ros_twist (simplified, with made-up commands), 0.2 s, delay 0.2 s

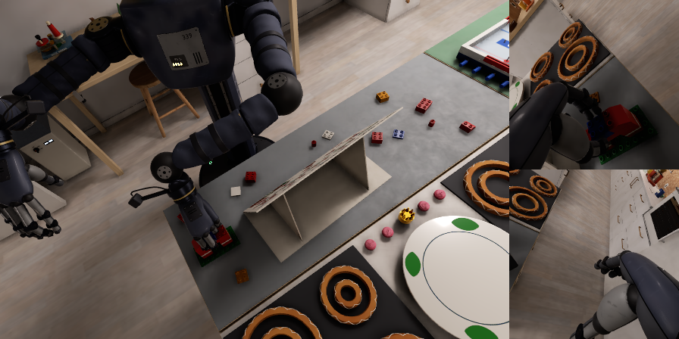R 610 -227 334, 0 0 -100, 97 25 0, 96, tips 15 -12 123, 21 106 124, 4 106 125, -13 107 122, -28 104 102. L 616 25 93, -2 2 -100, -90 -44 0, 36, tips 14 -21 124, 24 -72 125, 6 -71 125, -10 -42 56, -22 -41 51. Base. Camera 893 267 796, -55 -12 -83, 4 98 -17

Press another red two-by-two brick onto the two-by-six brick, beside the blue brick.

right_twist: {linear: {x: 0.000, y: 0.000, z: 0.000}, angular: {x: 0.00, y: 0.00, z: 0.00}}
right_gripper: {position: 0.096}
right_thumb: {thumb_x: 0.000, thumb_y: 0.000, thumb_z: 0.000}
right_index: {index_x: 0.000, index_y: 0.000, index_z: 0.000}
right_middle: {middle_x: 0.000, middle_y: 0.000, middle_z: 0.000}
right_ring: {ring_x: 0.000, ring_y: 0.000, ring_z: 0.000}
right_little: {little_x: 0.000, little_y: 0.000, little_z: 0.000}
left_twist: {linear: {x: -0.043, y: 0.070, z: 0.201}, angular: {x: 0.00, y: 0.00, z: -0.41}}
left_gripper: {position: 0.053}
left_thumb: {thumb_x: 0.000, thumb_y: 0.000, thumb_z: 0.000}
left_index: {index_x: 0.000, index_y: 0.000, index_z: 0.000}
left_middle: {middle_x: 0.000, middle_y: 0.000, middle_z: 0.000}
left_ring: {ring_x: 0.000, ring_y: 0.000, ring_z: 0.000}
left_little: {little_x: 0.000, little_y: 0.000, little_z: 0.000}
cmd_vel: {linear: {x: 0.000, y: 0.000}, angular: {z: 0.00}}
